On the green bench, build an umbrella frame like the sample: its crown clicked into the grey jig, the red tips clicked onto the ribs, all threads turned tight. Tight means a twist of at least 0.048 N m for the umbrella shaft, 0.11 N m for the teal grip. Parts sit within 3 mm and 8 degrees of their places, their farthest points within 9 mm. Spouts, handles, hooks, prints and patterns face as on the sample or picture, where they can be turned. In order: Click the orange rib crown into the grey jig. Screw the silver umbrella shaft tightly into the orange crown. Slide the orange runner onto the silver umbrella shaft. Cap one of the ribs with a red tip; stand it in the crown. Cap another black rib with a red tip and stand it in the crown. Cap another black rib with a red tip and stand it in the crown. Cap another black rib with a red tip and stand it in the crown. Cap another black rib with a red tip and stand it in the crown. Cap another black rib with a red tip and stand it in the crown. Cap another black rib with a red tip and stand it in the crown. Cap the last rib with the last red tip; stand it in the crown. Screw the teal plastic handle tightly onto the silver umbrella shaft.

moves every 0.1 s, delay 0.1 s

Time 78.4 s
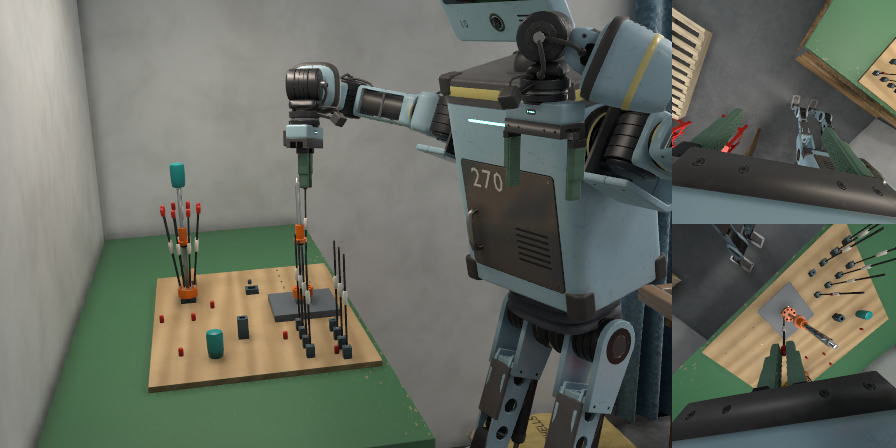C515 R479588674497598481471480406008e504549756 L572562534499600500450500586110e639539509

hold
hold
hold
hold
hold
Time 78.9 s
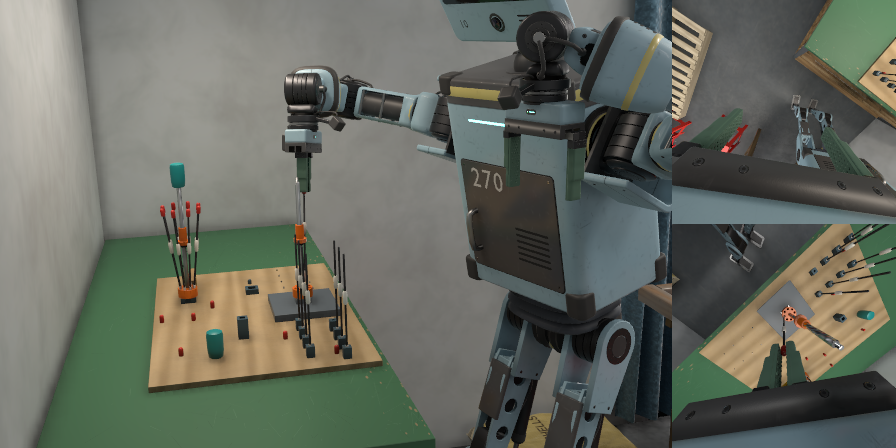C515 R478589674497598481471481406008e504549756 L572562534499600500450500586110e639539509

R500501499500500501500
R500503499
R500505499
R499506499
R499506499
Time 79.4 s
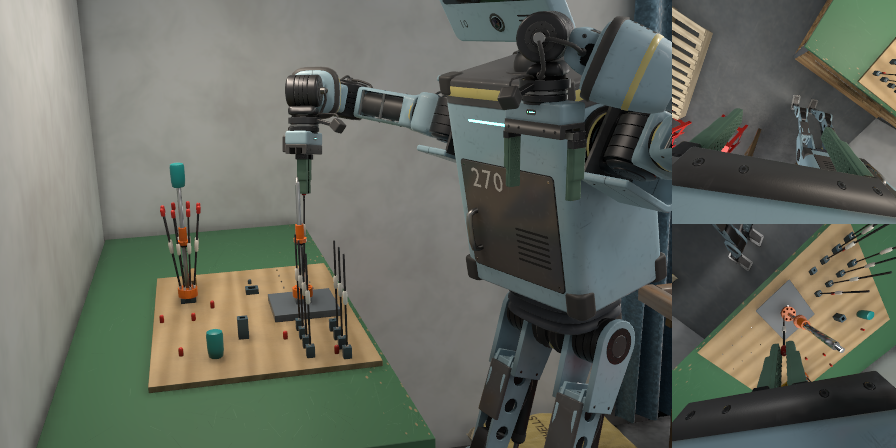C515 R478591673496598481471480406008e504550756 L572562534499600500450500586110e639539509

R500506499
R500506499
R500506499
R500506499
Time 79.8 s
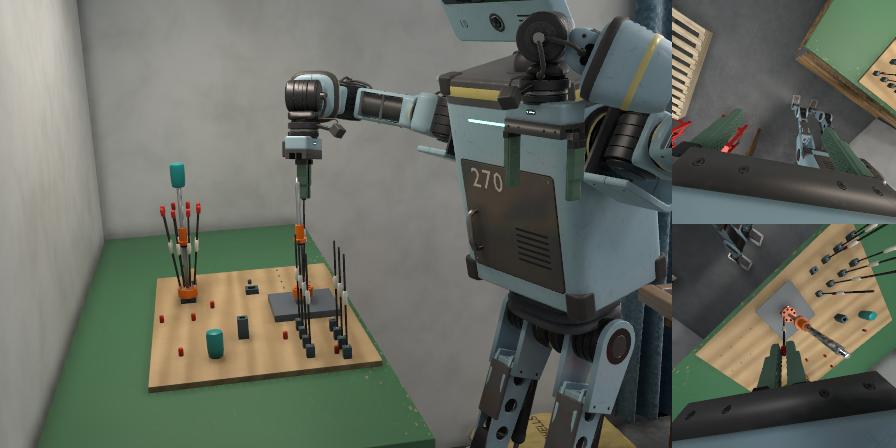C515 R478593673496598481471480406008e504550756 L572562534499600500450500586110e639539509

R500505499
R500504500
hold
hold
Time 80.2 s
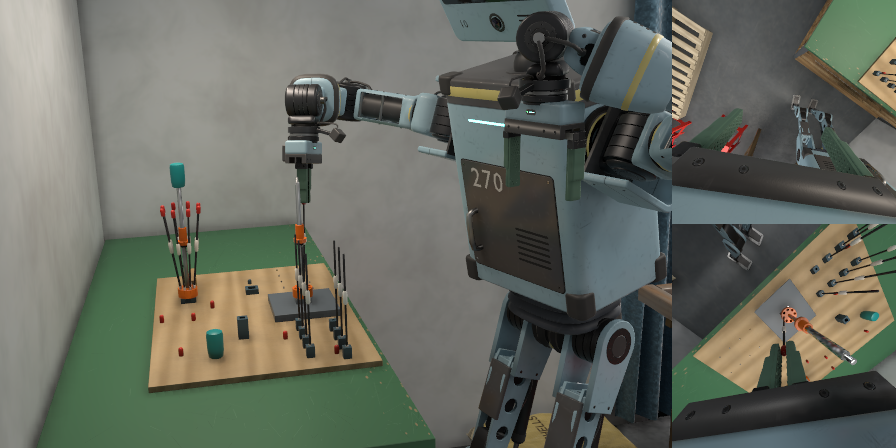C515 R478595673496598481471480406008e504551756 L572562534499600500450500586110e639539509

hold
R500501500500500500513
hold
hold
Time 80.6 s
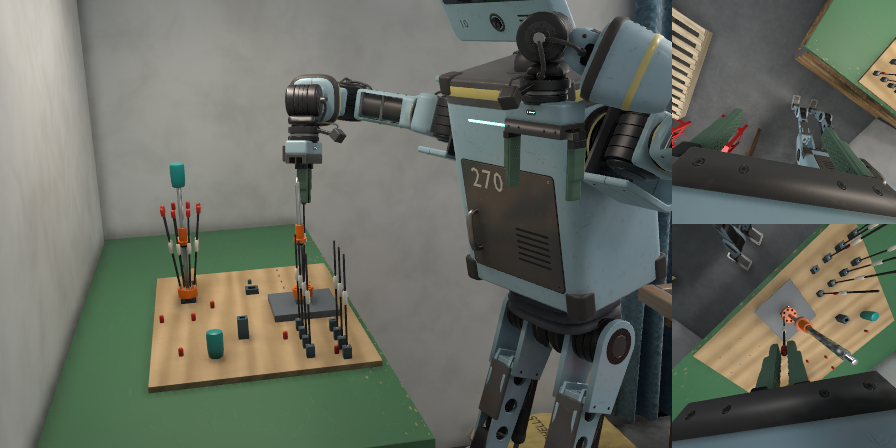C515 R478595673496598481471480406018e504551756 L572562534499600500450500586110e639539509

hold
R500497500
R500489502
R499484502
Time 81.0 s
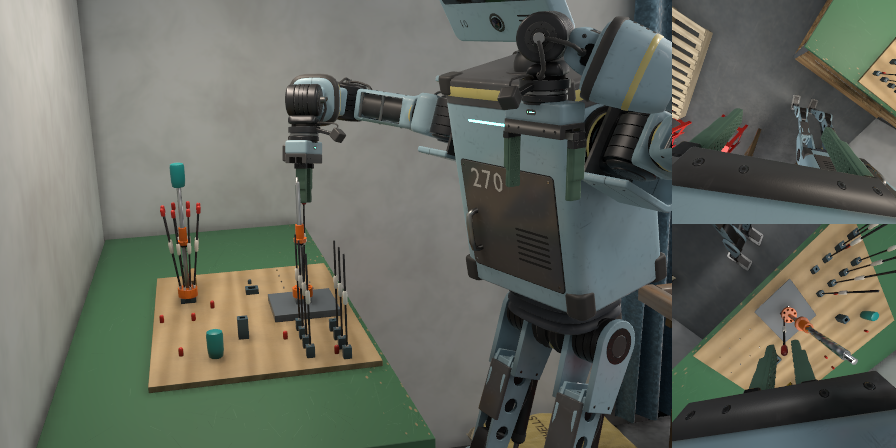C515 R478593673496598481471480406021e504550756 L572562534499600500450500586110e639539509

R492487500
R485492497501500500500
R481497495
R477501493502499499500e489492486
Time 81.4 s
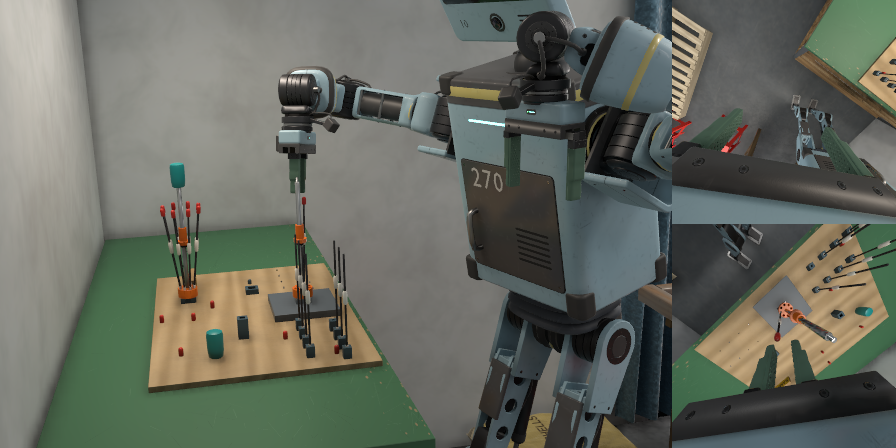C515 R473589672496598482471481406021e501549753 L572562534499600500450500586110e639539509

R468505489503499499500e484490478
R459509484503499500500
R456518479504499500500
R457526475505499499500
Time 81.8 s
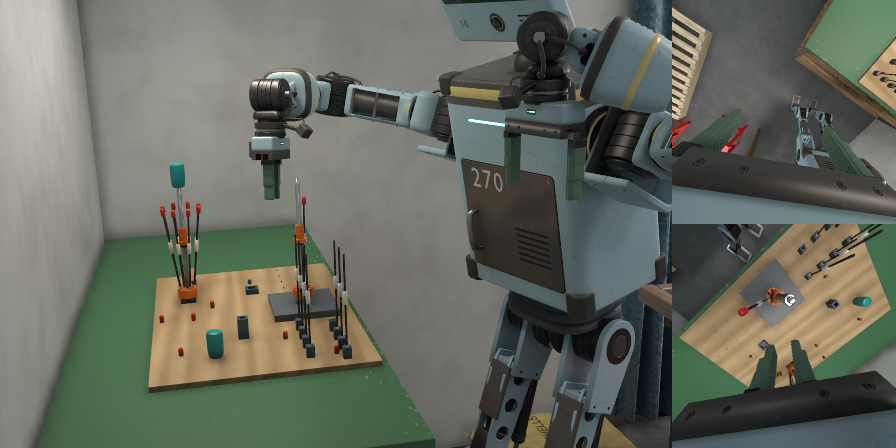C515 R459592667497599485473485405021e496546745 L572562534499600500450500586110e639539509

R459532474506499499500
R461535475506498500500
R463537476505498500500
R464540477504499500500e486512452
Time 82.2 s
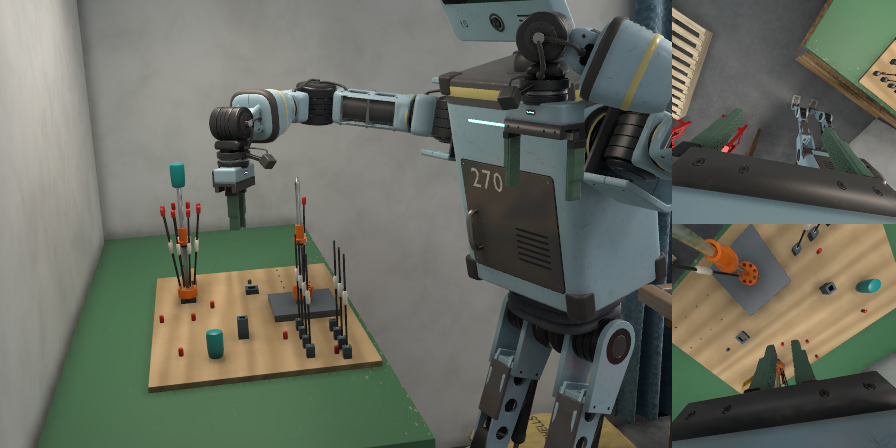C515 R441606656500600494475494403021e486548726 L572562534499600500450500586110e639539509

R465543481503500500500
R467545486
R470546491501500500500
R473546495
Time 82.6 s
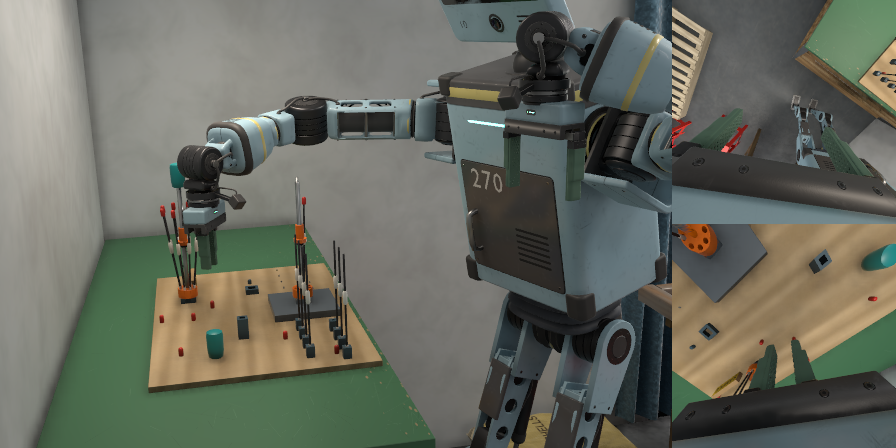C515 R426624649501600498475498403021e481555705 L572562534499600500450500586110e638539509

R478540497501499501500
R484532498
R491524499
R497517500
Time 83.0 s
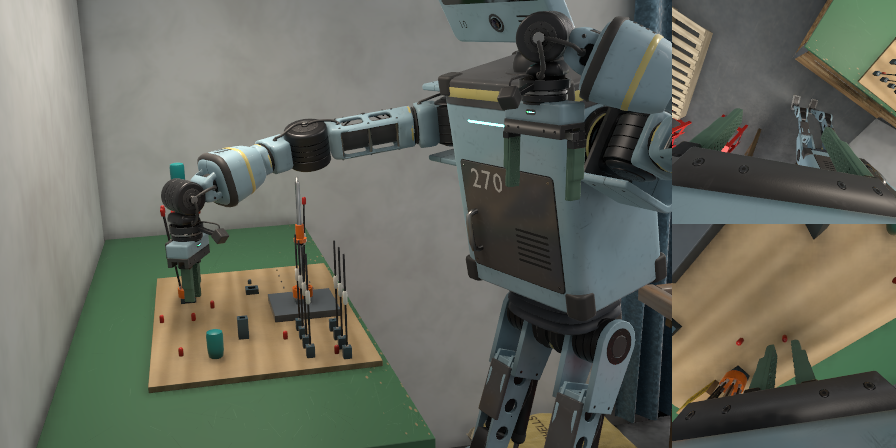C515 R418641648500600499476499403021e482569687 L572562534499600500450500586110e638539509

R499509501
R500503500
hold
hold
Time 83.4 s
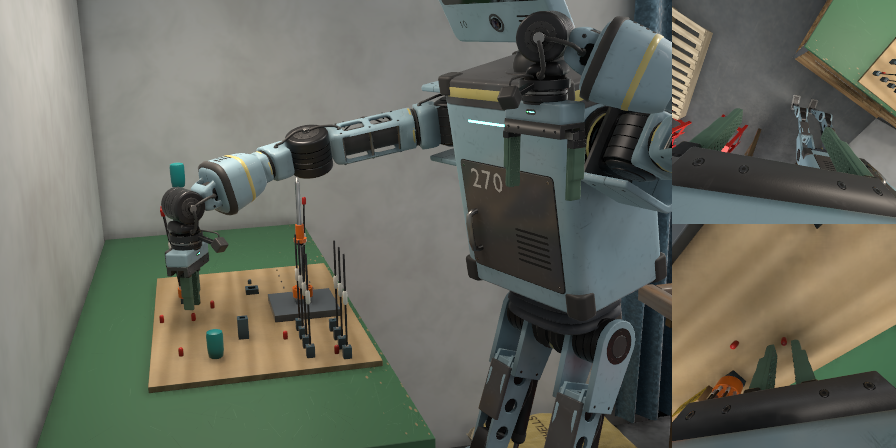C515 R418643648500600499476499403021e482570686 L572562534499600500450500586110e638539509

hold
R500504500
R500508500500501500500
R501512500
R500513500
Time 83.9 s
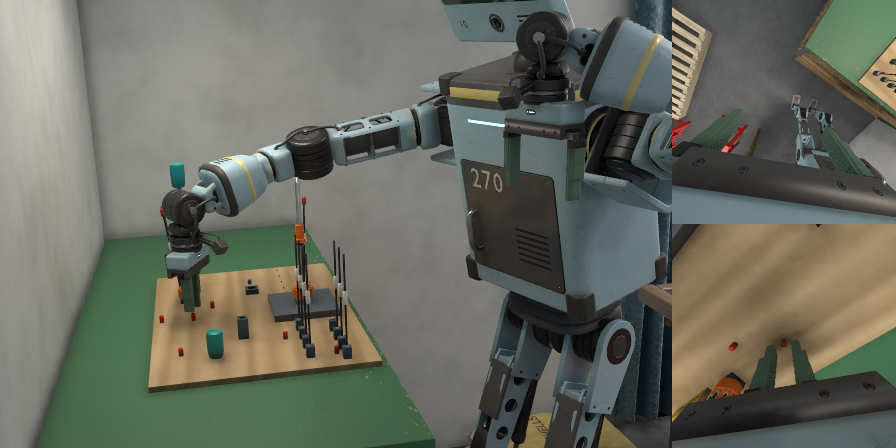C515 R418646648500600499475499403021e483572685 L572562534499600500450500586110e638539509

R500511500
R500508499
hold
hold
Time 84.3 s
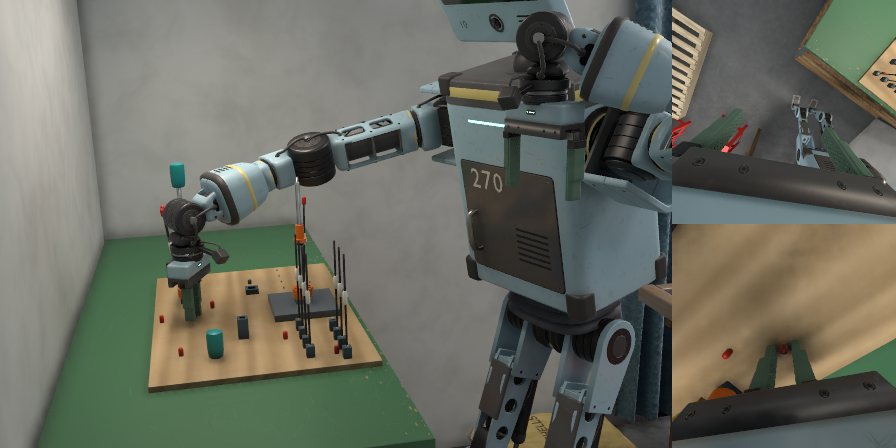C515 R418650648500600499475499403021e484574683 L572562534499600500450500586110e638539509

hold
hold
R500500501500500500479
hold
R500500500
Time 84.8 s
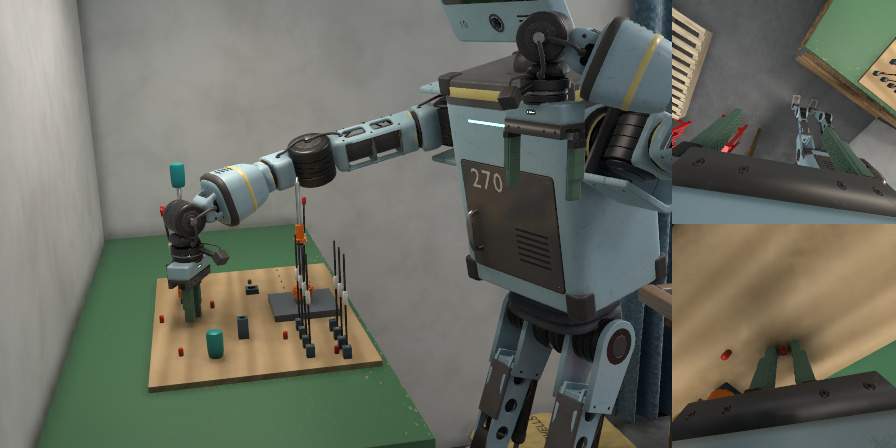C515 R418650648500600499475499403009e484574683 L572562534499600500450500586110e638539509

hold
R500499500
R501492500
R503484499
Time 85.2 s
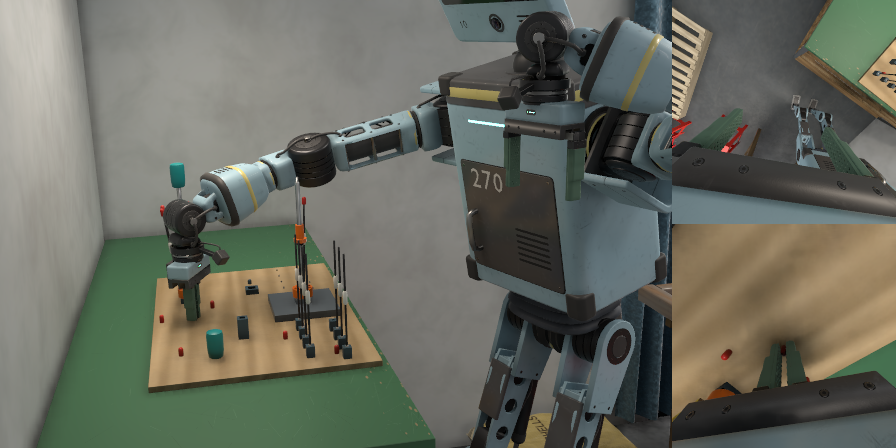C515 R418650648500600499475499403008e484574683 L572562534499600500450500586110e638539509

R512478495
R522476490
R531472486
R537468484
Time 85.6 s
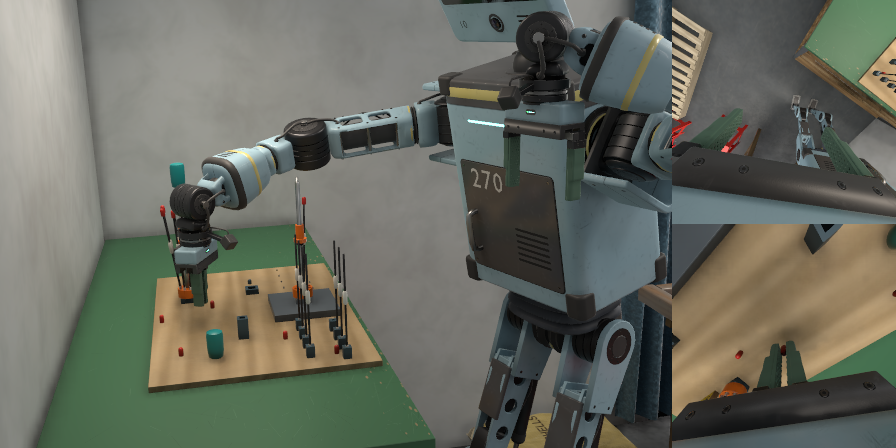C515 R424640645499600499475499403008e481567693 L572562534499600500450500586110e638539509

R541465482
R544463481
R544463479e501475507
R543462478
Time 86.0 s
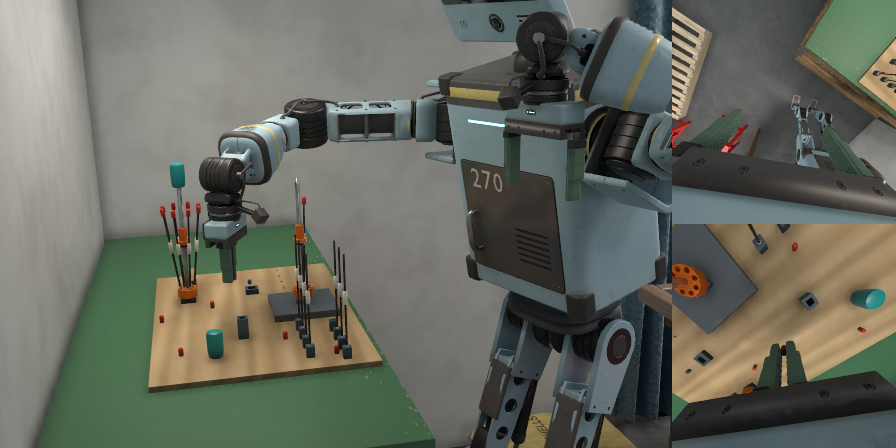C515 R442624637499600499475499403008e480556702 L572562534499600500450500586110e638539509

R543462478
R543462478
R542462478
R542463478
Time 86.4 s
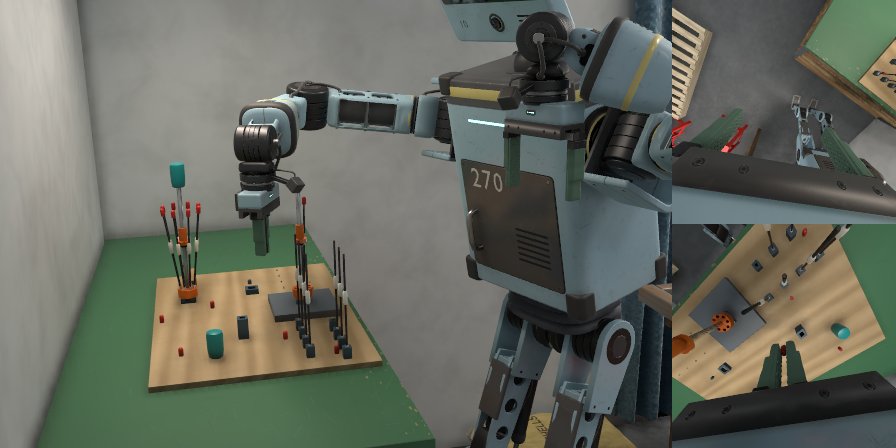C515 R461608627500600499475499403008e481547702 L572562534499600500450500586110e638539509

R538467480
R531474484500500499500
R520487490
R510500495
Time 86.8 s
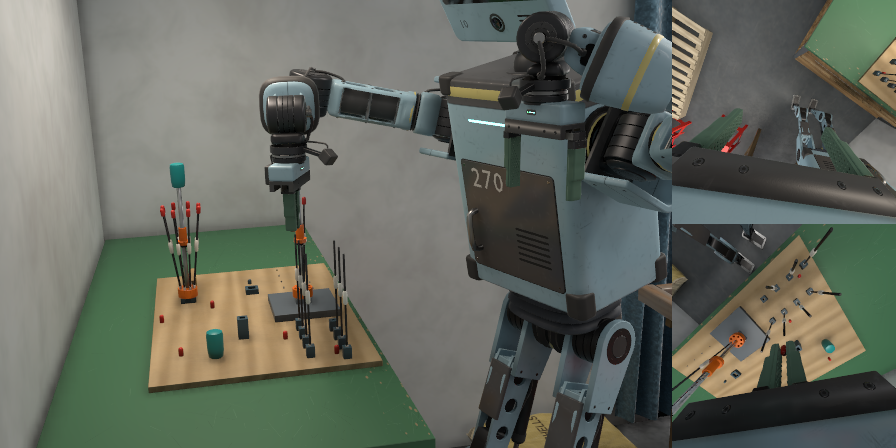C515 R477595619501600499475499403008e483539696 L572562534499600500450500586110e639539509

R503505498
hold
hold
hold
hold
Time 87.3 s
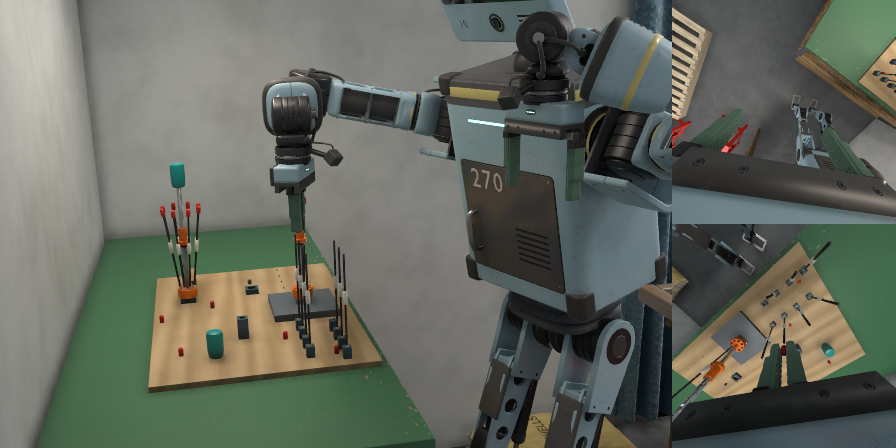C515 R477596619501600499475499403008e482539696 L572562534499600500450500586110e638539509

hold
R500504500
R500507500
R499509500500500501500e500500500
R499508500
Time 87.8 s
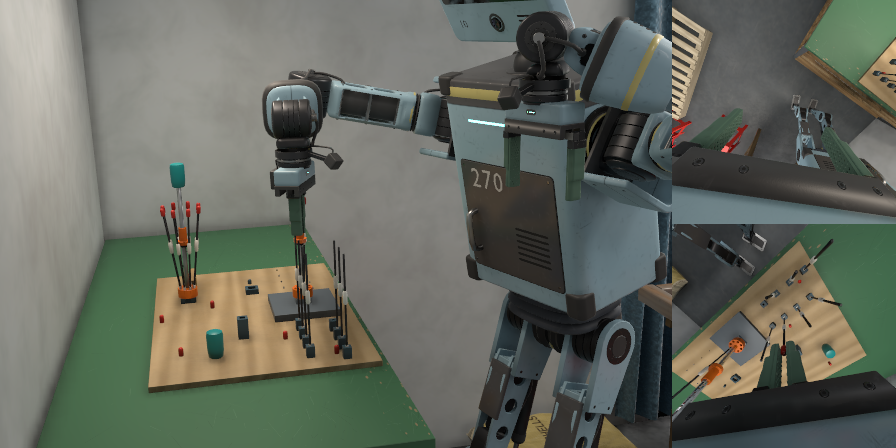C515 R477599619501600499475499403008e482540696 L572562534499600500450500586110e639539509

R500508500
R501509500
R500509500
R500510501
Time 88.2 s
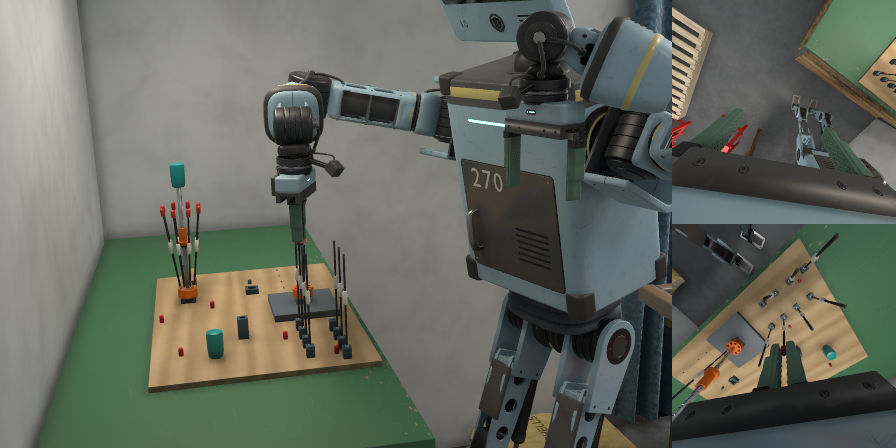C515 R477601618500600499475499403008e482540696 L572562534499600500450500586110e639539509

R499508501
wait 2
R500506501
R500504501
R500495501
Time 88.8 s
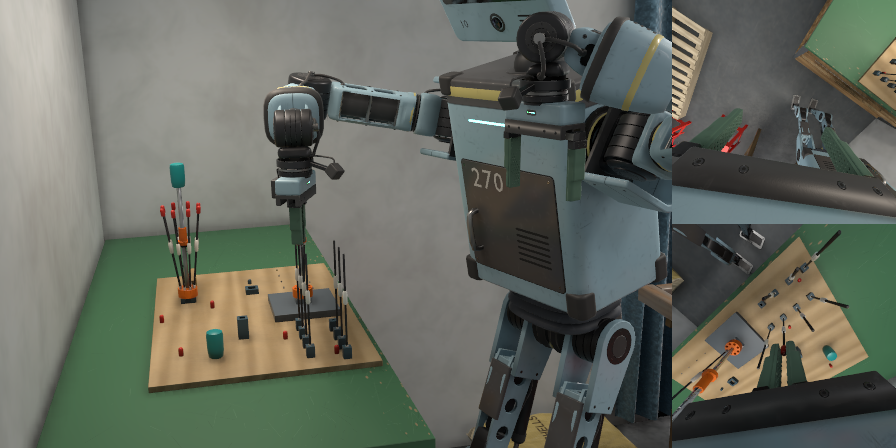C515 R477602619500600499475499403008e482541696 L572562534499600500450500586110e639539509

R500484501
R500476501
R501476503500499500500
R505483514500497501500
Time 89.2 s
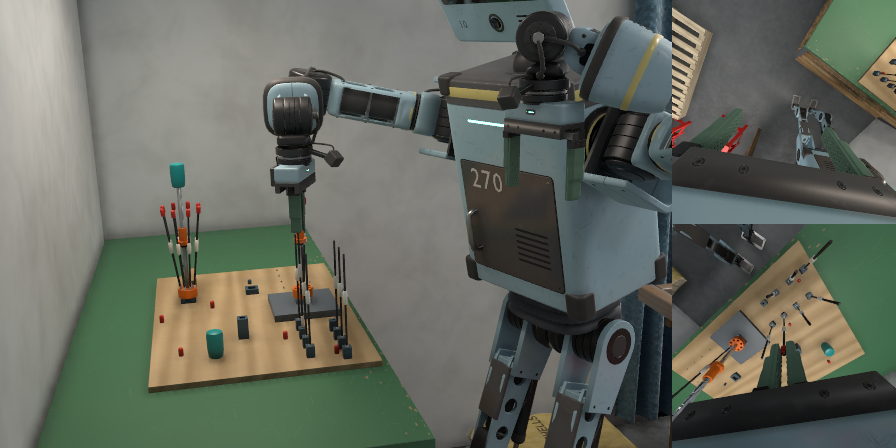C515 R478594619500600499476499403008e483538696 L572562534499600500450500586110e639539509

R508489526499496502500
R512492539498494502500
R515492548498491503500
R515493553498488504500
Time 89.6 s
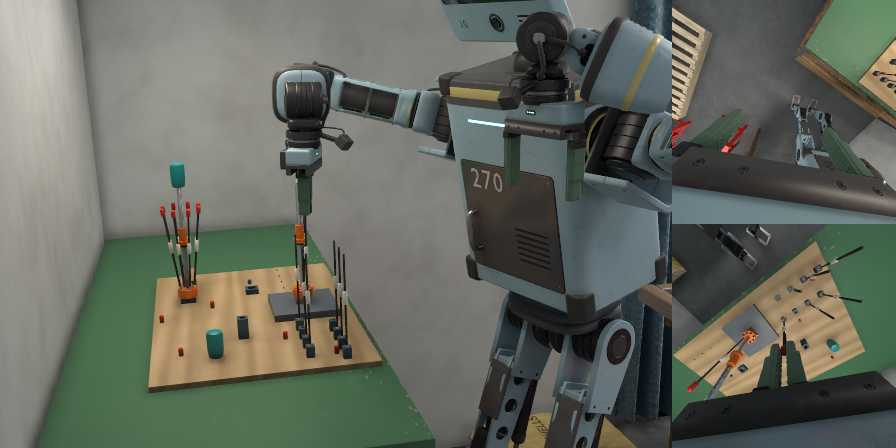C515 R483590635496600496485495401008e484537714 L571562534499600500450500586110e639539509

R514493554498486505500e516503559
R510494554498486506500e521506560
R506495553499487506500
R503497545499489505500
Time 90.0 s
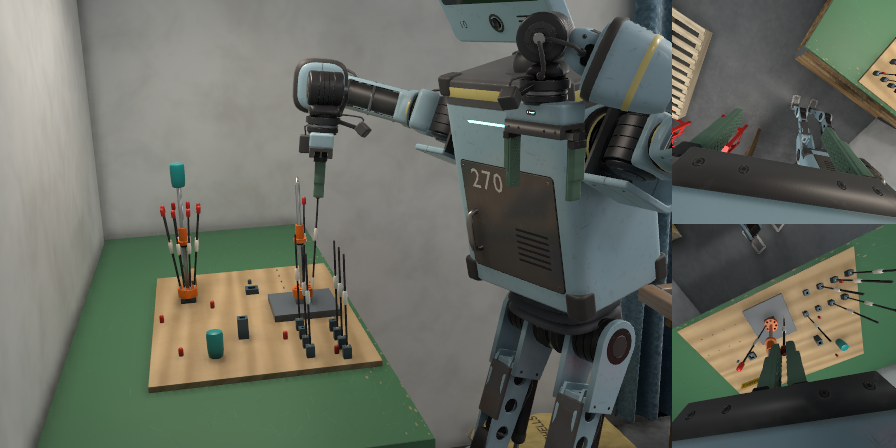C515 R487587655489599491503492400008e490538733 L572562534499600500450500586110e638539509

R501500535499491504500
R499505520500495502500
R498509507501498501500
R498507500
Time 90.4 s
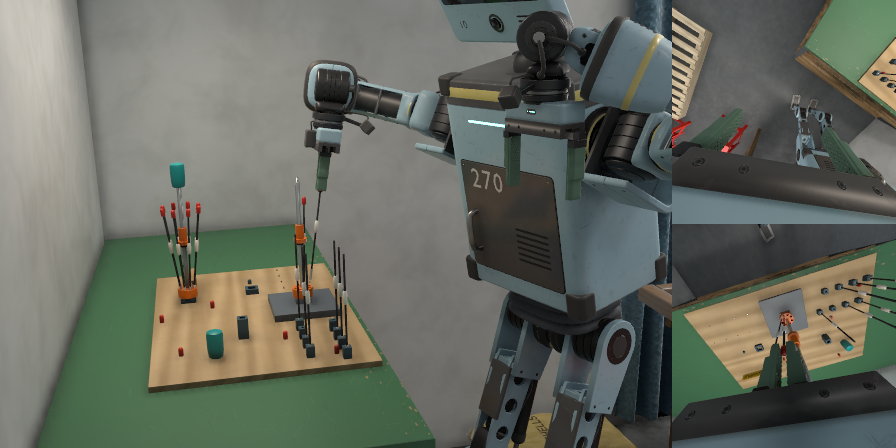C515 R487589668485598489515491401008e499545750 L572562534499600500450500586110e638539509

hold
R500500500
hold
hold
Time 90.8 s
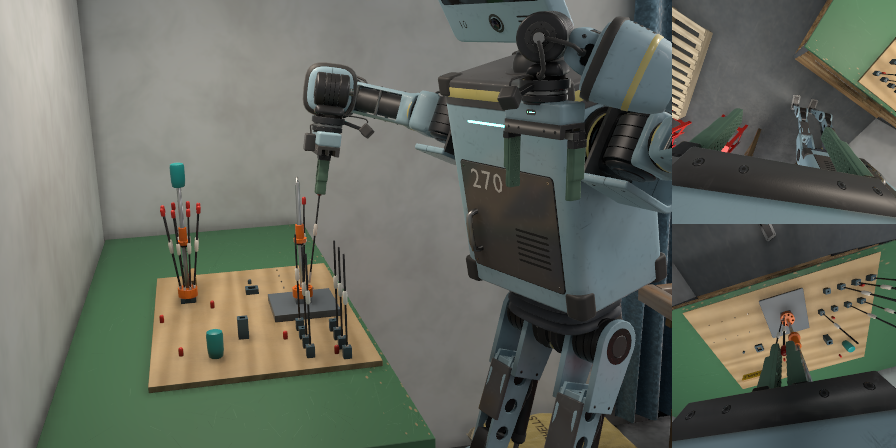C515 R487589668485598489515492401008e499545750 L572562534499600500450500586110e638539509

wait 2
R500502500499500500500
R500504500
R499505500
R499505499
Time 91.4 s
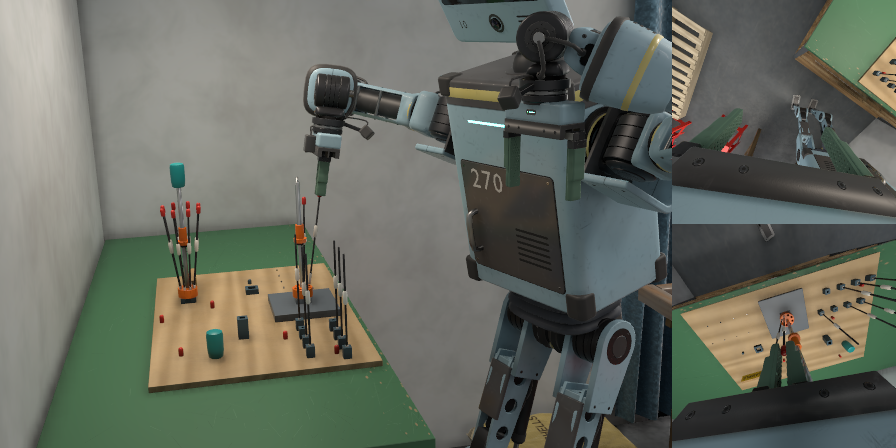C515 R487591668485598489515491402008e499546750 L572562534499600500450500586110e638539509

R499506499
R499506499
R499506500
R500506500
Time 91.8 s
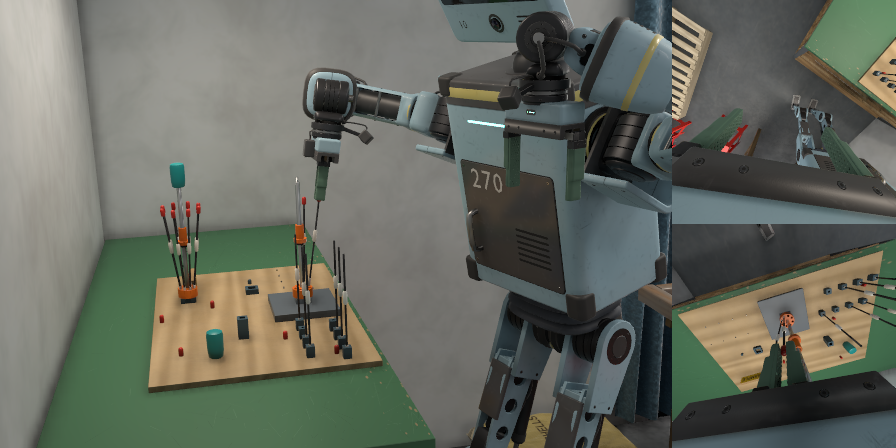C515 R486593668485598489515491401008e499546750 L572562534499600500450500586110e638539509

R500506500
R499505499
R499504499
hold
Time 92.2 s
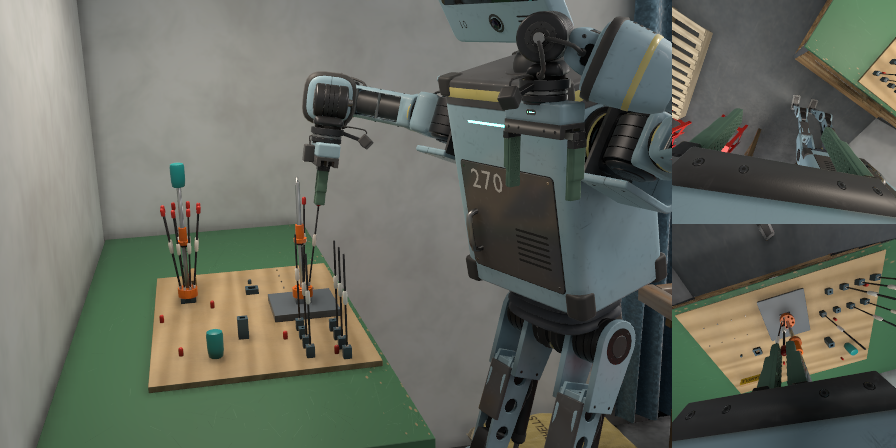C515 R486595667485598489515491401008e499547750 L572562534499600500450500586110e638539509

hold
R500501500500500500513
hold
hold
hold
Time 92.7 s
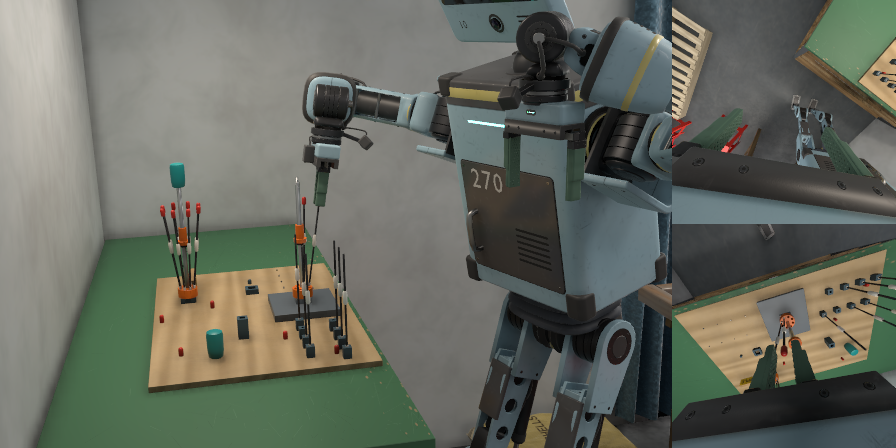C515 R486596667485598489515491401021e499547750 L572562534499600500450500586110e638539509

R501497501
R502489502
R500483503500498500500
R491485506503494499500
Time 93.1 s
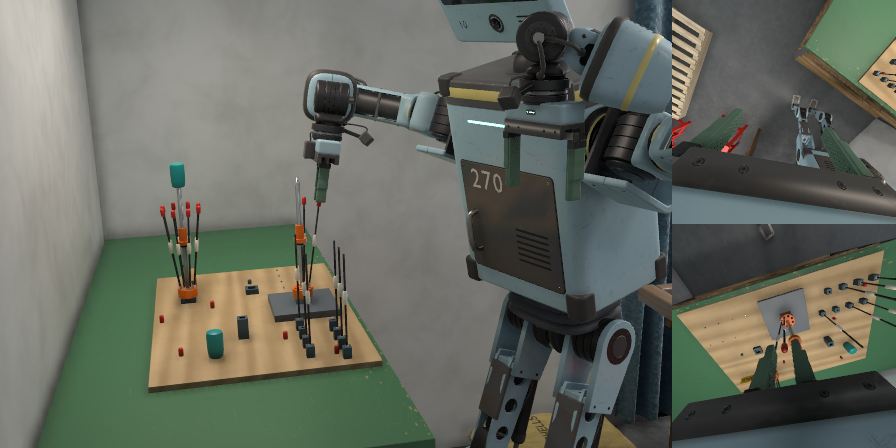C515 R487591668485598488516491402021e499546751 L572562534499600500450500586110e638539509

R479491509506489499500
R465497512509481499500e497496495
R455503513511475498500e494496491
R450513509513472497500e487499482
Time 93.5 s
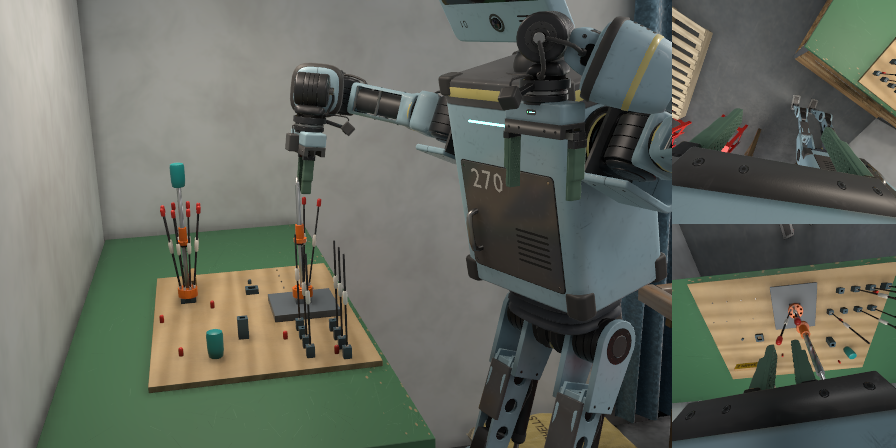C515 R473589673489599497541502409021e498545748 L572562534499600500450500586110e639539509

R451526504513471496500e482501474
R455535497513470495500
R458540492512470494500
R461544488512470493500
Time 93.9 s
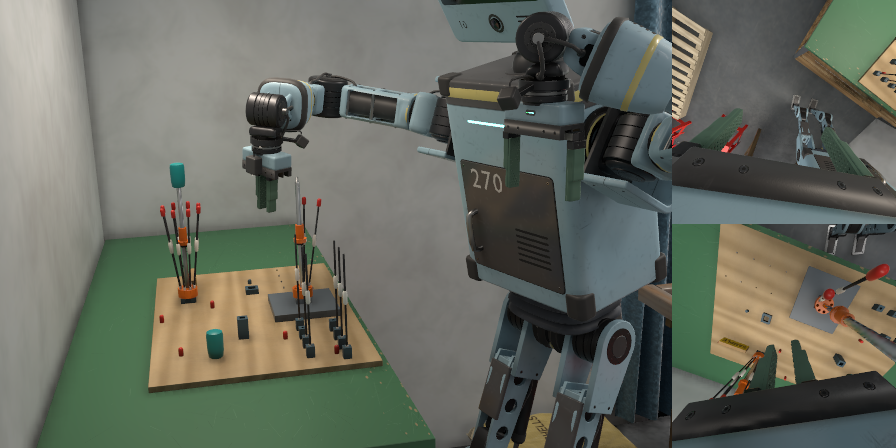C515 R453603673495599512576512436021e489546735 L572562534499600500450500586110e638539509

R464546486511472492500
R465547486509474492500
R465548486508477492500
R466547487506480493500
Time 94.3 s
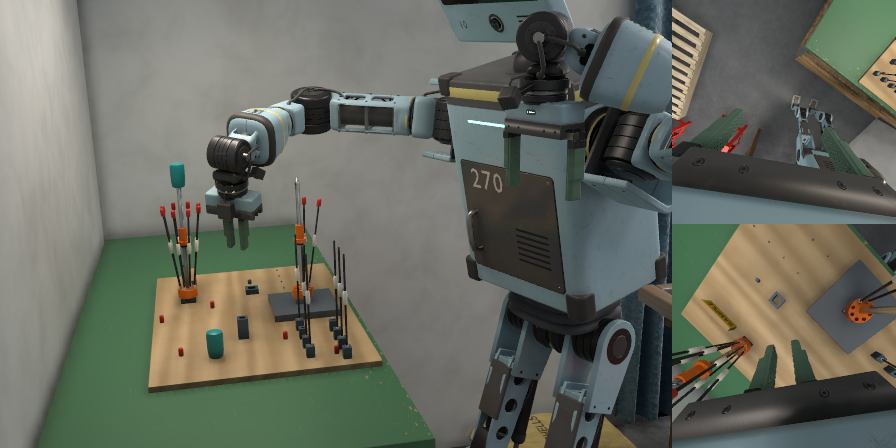C515 R439620668499597524594509468021e483551720 L572562534499600500450500586110e638539509

R469544489505484494500
R475537492504487495500
R481530494503490497500
R489523499501495499500
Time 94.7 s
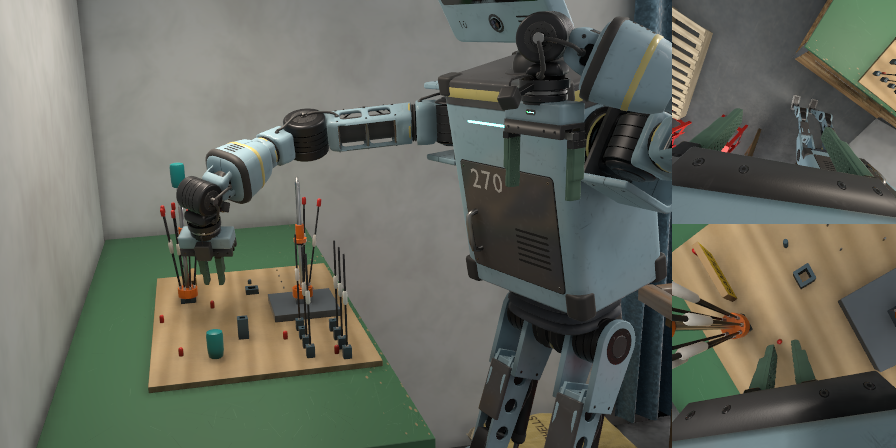C515 R427637664503595531599501490021e480562698 L571562534499600500450500586110e638539509

R496517502500498500500
R499509502
hold
hold
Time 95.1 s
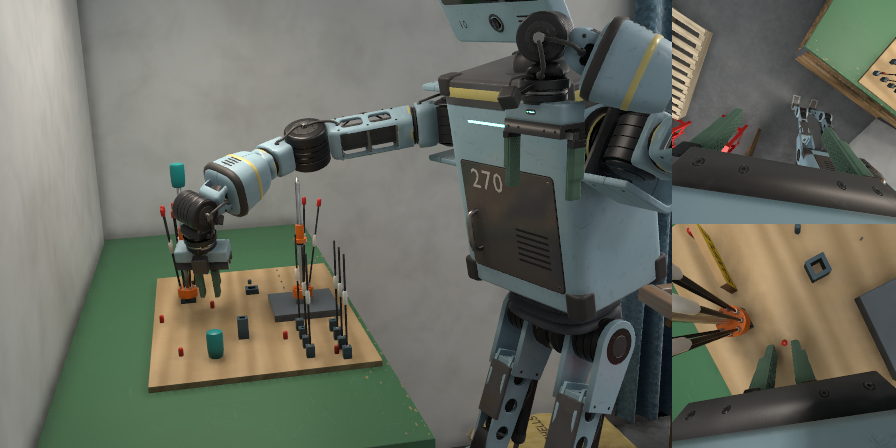C515 R425643665502595532600500493021e481567693 L572562534499600500450500586110e638539509

hold
hold
hold
R500504502
R501508503500501500500
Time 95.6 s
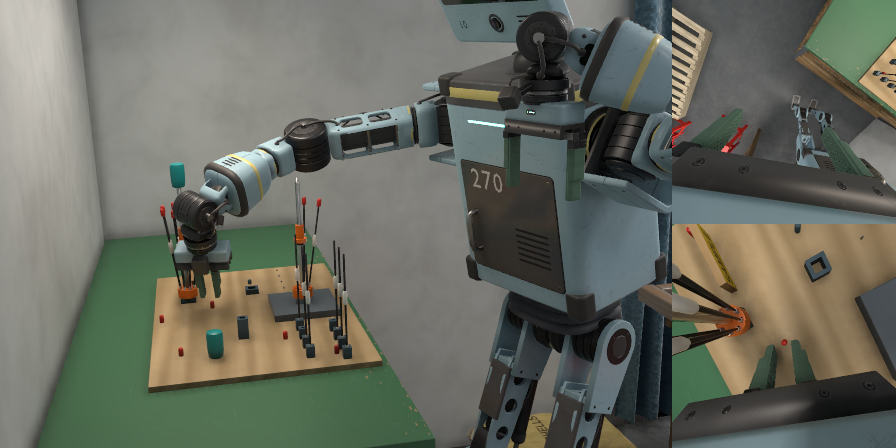C515 R425643665502595532600501493021e481567693 L572562534499600500450500586110e638539509

R501512505
R500512505
R500511504
R500507502
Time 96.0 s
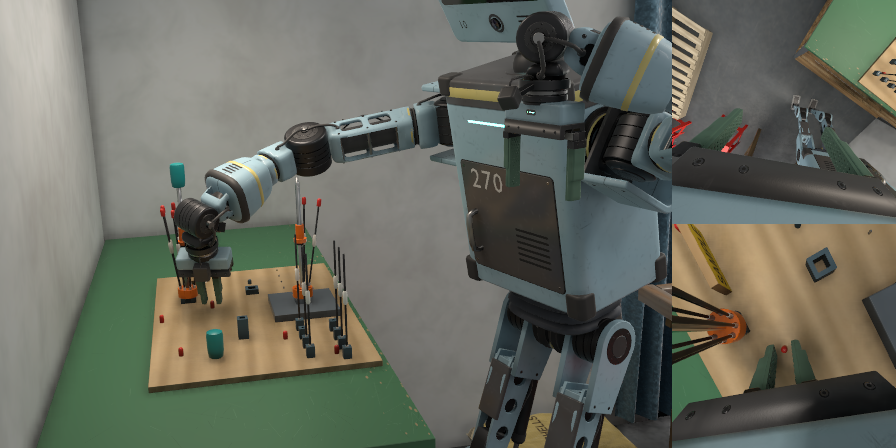C515 R425648667502595532600500492021e481570693 L572562534499600500450500586110e638539509

hold
hold
hold
R501501500500500500479
hold
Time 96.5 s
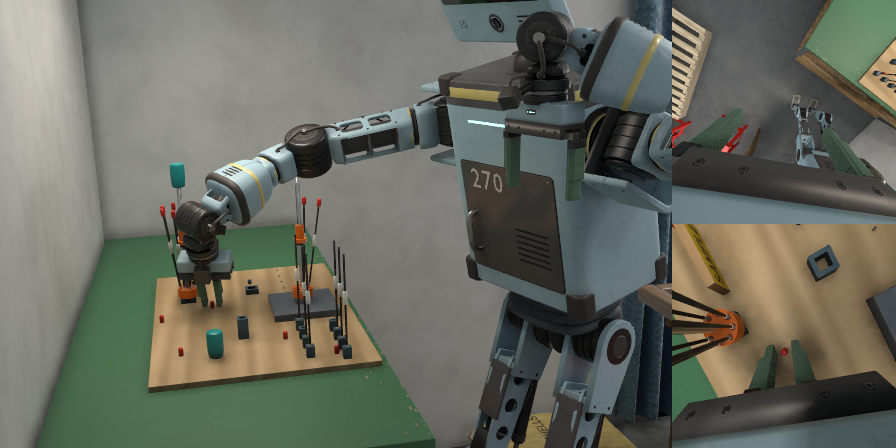C515 R425649667502595532600501492020e482571693 L572562534499600500450500586110e638539509

R500500500
hold
R500496498
R501488495
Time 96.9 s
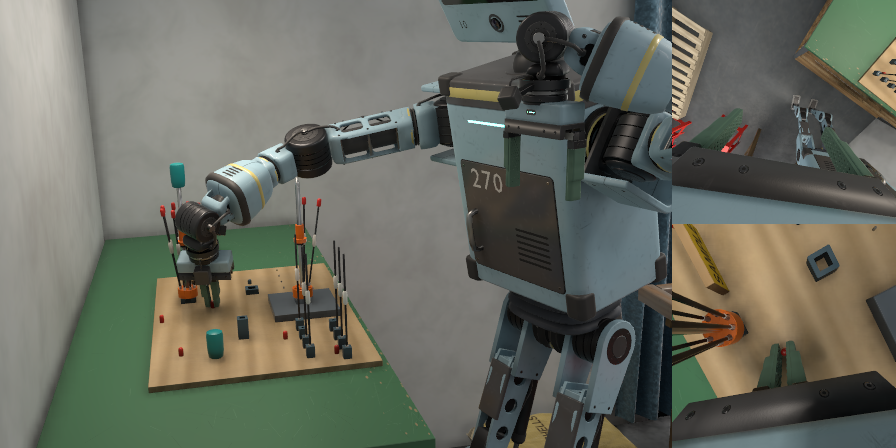C515 R425649667502595532600501492008e481571693 L572562534499600500450500586110e638539509

R506480490
R513474485500499500500e498480505
R522469479
R529462473500498500500
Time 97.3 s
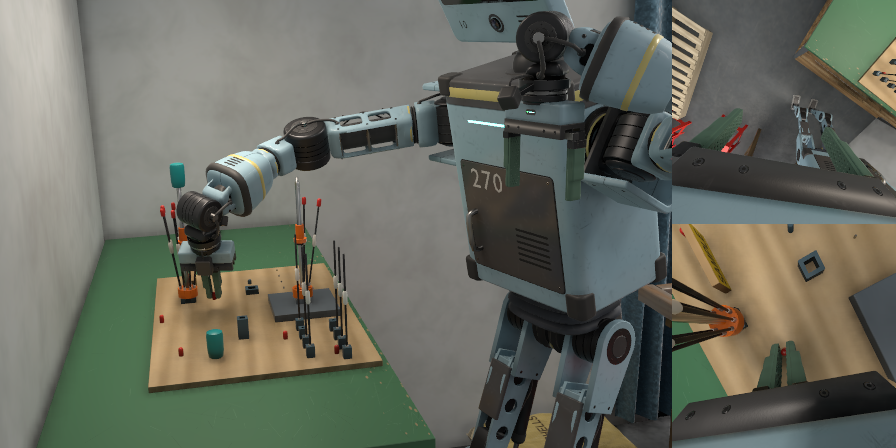C515 R429640662501595532600501493008e481563696 L572562534499600500450500586110e639539509

R534459469500497499500
R534457468500497499500
R535458468500497499500
R536459468501495500500
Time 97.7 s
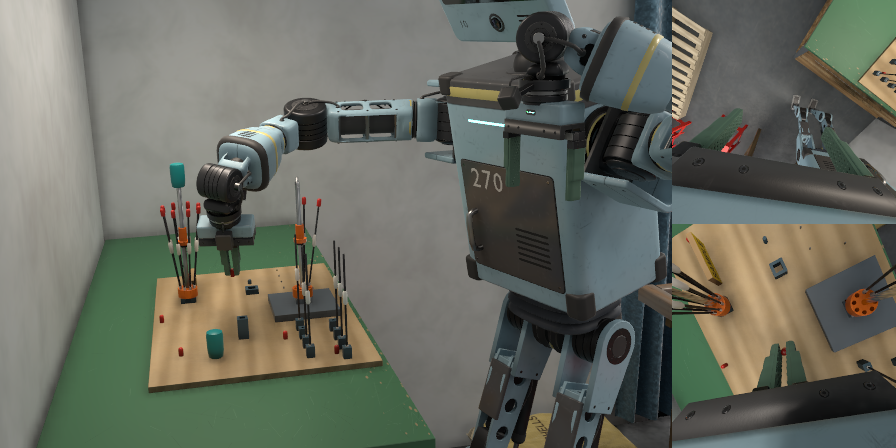C515 R442624650501595532600501496008e481555696 L572562534499600500450500586110e639539509

R538460468501495500500
R539461468500496500500
R541466469500496499500e505479482
R546471470500496499500e506479479
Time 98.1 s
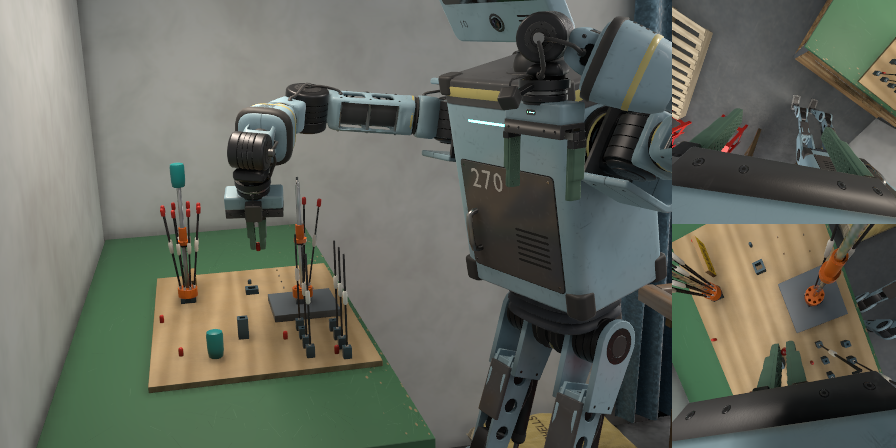C515 R460605634498595532600501504008e482543689 L572562534499600500450500586110e638539509

R551477472501497499500e509476477
R554483474e510478476
R551488476500499500500
R545494480500498500500
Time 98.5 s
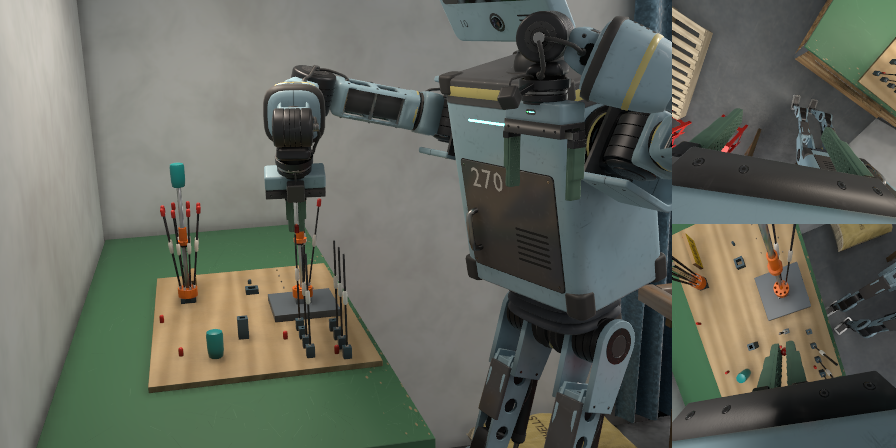C515 R482596622497594533600500508008e486535679 L572562534499600500450500586110e639539509

R533499486
R518505493
R507508497
hold
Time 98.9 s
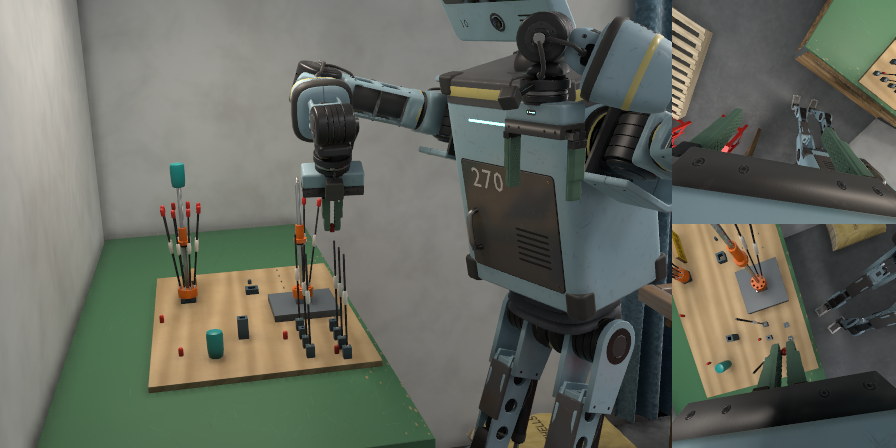C515 R494596617496594533600500510008e487535674 L572562534499600500450500586110e639539509

hold
hold
hold
hold
R499504501499500499500
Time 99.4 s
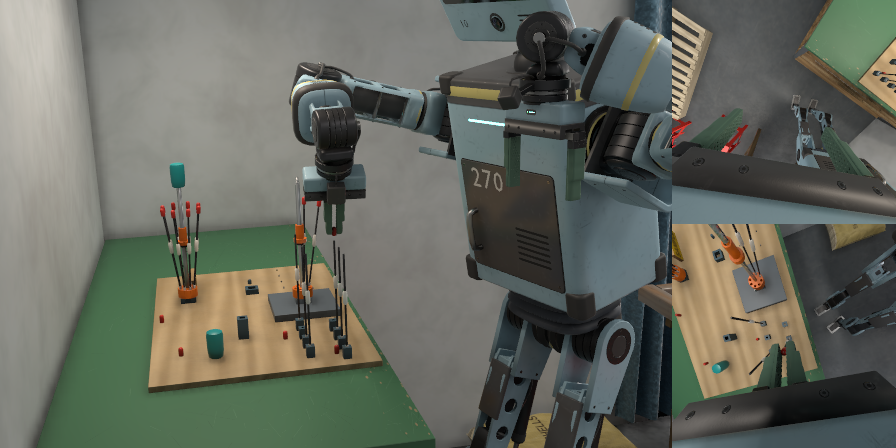C515 R494597617497594533600500510008e487535674 L572562534499600500450500586110e639539509

R499509501
R500510500
R500509499
R500509500
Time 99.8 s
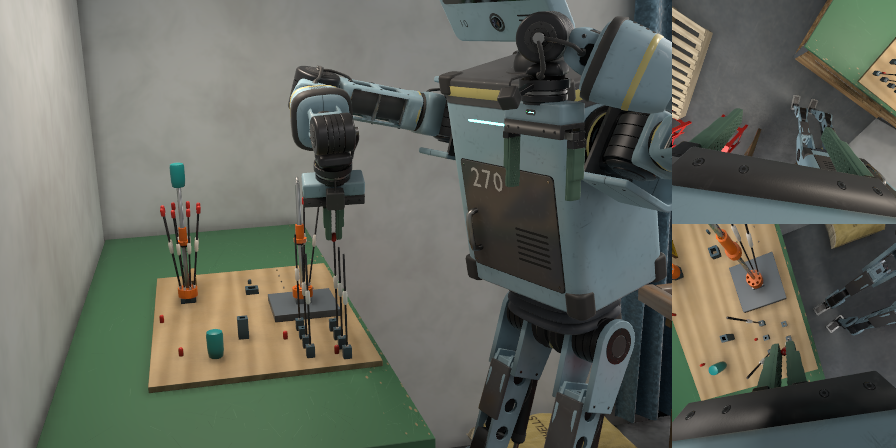C515 R494600617498595532600499510008e487537675 L571562534499600500450500586110e639539509

R500510500
R500508501
hold
hold
hold
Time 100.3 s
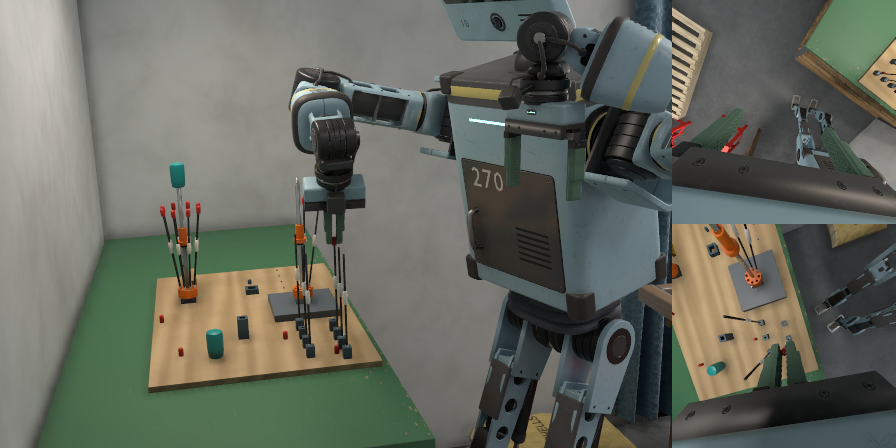C515 R494602617497595532600500510008e487538675 L572562534499600500450500586110e639539509

R500494501
R500483501
R499475502
R500476505499501501500
R499482516500504502500
